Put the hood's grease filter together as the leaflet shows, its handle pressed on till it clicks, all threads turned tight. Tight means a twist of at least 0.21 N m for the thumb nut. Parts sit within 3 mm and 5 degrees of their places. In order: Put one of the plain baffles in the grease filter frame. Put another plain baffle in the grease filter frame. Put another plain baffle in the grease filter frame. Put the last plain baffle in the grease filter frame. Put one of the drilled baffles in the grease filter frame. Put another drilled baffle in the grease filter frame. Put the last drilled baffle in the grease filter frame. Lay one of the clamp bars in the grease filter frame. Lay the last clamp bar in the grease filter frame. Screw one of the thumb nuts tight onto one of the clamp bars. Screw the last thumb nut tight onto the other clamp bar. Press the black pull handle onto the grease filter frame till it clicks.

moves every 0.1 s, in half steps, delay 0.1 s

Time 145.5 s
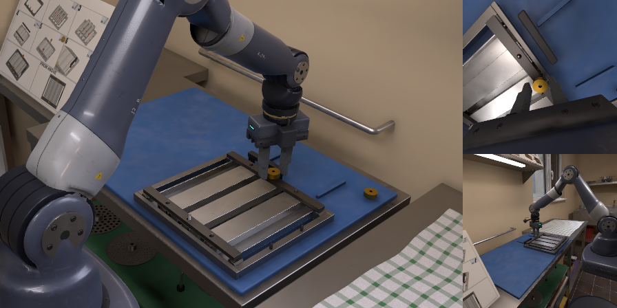C531 R530664496499600499587501549035e483554448

R500498500500390500500
R501498498502390501500
R499498497502392501500
R499500497500392500500
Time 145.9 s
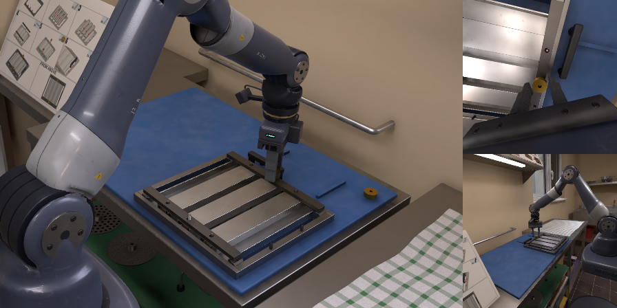C531 R530663496499600500523500597035e483554448

R499500497500392500500
R499498497500390500500
R499498497501392498500
R498498499501390498500
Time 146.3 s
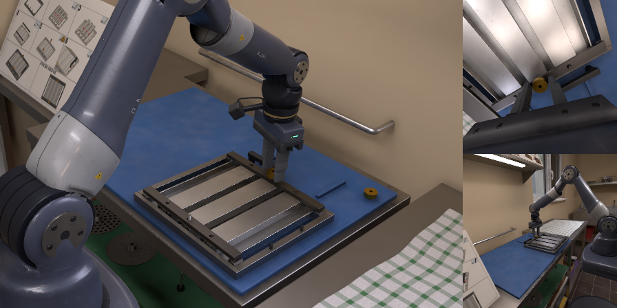C531 R530664496500600500437500578035e483554448

R500498500500392500500
R500498500500390500500
R501500498500392500500
R499498497500392500500
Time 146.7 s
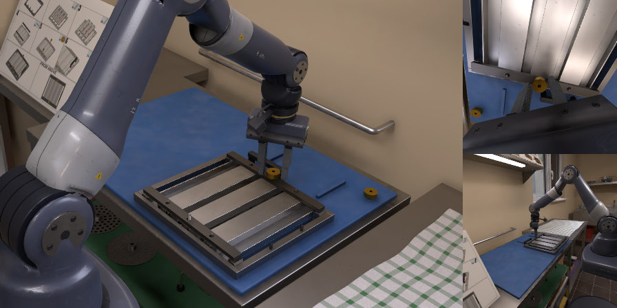C531 R530664497500600500402500518035e483554448

R499498497500392500500
R499498497500392500500
R501500498500390500500
R501500498502392501500
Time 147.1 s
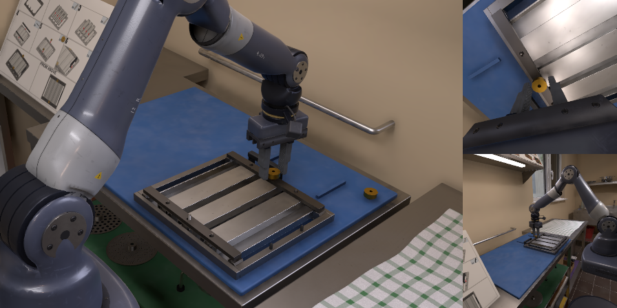C531 R530663496500600500419500441035e483554448

R498498499502400501481
R498498499501436498500
R499498497501476498500
R499498497500496500500
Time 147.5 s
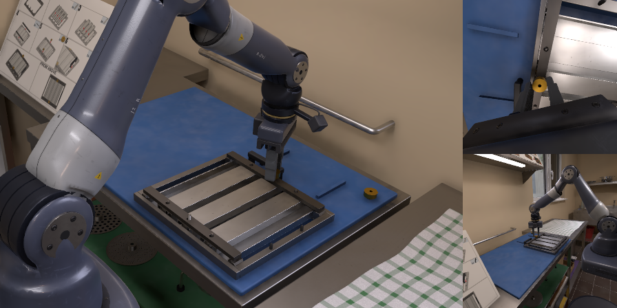C531 R530663496500600500465500406027e483554448

hold
hold
R499498497500548500500
R499500497500594500500
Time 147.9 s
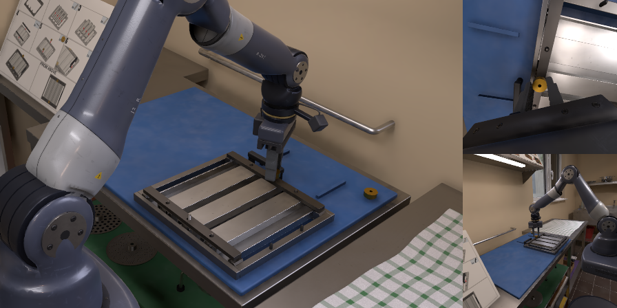C531 R530663496500600500462500407027e483554448

R499500497500612500500
R499500497500612500500
R499500497500612500500
R499500497500614500500
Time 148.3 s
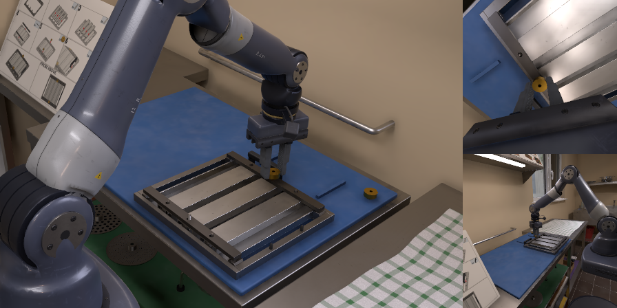C531 R530664497500600500406500465027e483554448

R499500497500614500500
R499500497499614502500
R497500496499612502500
R497500496500612500500
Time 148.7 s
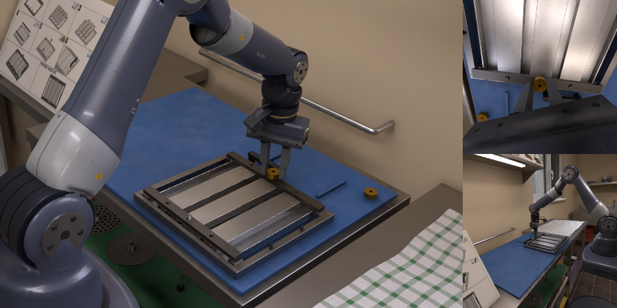C531 R530664497500600500412500547027e483554448

R497500496500614500500
R497500496500614500500
R497500496499614502500
R496500498499610502500
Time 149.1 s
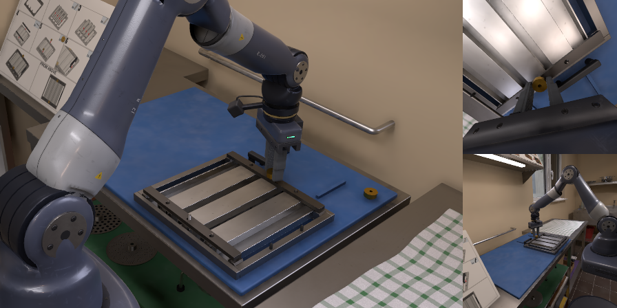C531 R530664496500600500477500597027e483554448

R496500498500592500500
R496500498500572500500
R496500498500562500500
R496500498502562501500
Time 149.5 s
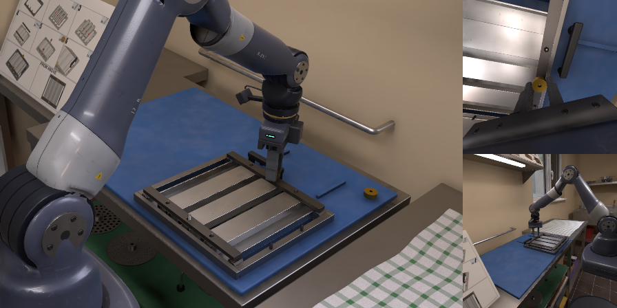C531 R530664496500600499540501592027e483554448

R496500498502562501500
R498500499500558500500
R499500497499544502500
R499498497500530500500
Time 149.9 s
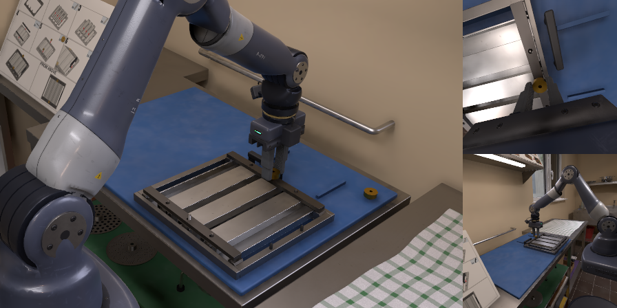C531 R530664497500600500575500567026e483554448

R499498497500522500500
R499498497500520500500
R499498497500520500500
R499498497500524500500
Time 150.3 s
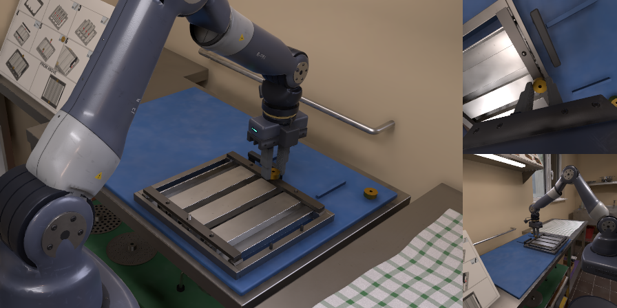C531 R530664497500600500585500553025e483554448

R499498497500538500500
R499498497500552500500
R499498497500544500500
R499498497500490500500
